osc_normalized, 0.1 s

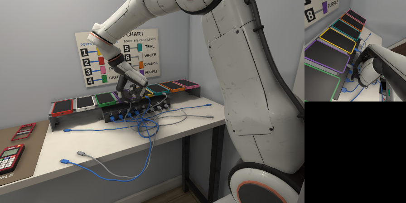R 619 103 75, 12 21 -97, -6 -97 -22, 0, tips 23 57 155, 26 75 158, 9 64 88, -15 62 78, -32 60 71. Base. Camera -71 268 343, 87 -34 -36, -39 -92 -7

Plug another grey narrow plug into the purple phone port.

[0.007, 0.002, 0.001, -0.040, -0.003, 0.000, 1.00, 0.000, 0.000, 0.000, 0.000, 0.000, 0.000, 0.000, 0.000, 0.000, 0.000, 0.000, 0.000, 0.000, 0.000, 0.000, 0.000, 0.000, 0.000]
